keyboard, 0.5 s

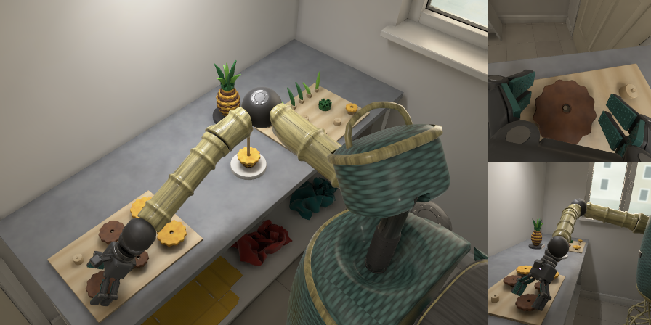R -419 1171 628, -61 76 -21, -30 1 95, 108. Base. Camera 1997, 0 73 68, 100 1 0

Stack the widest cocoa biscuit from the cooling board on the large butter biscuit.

> x18
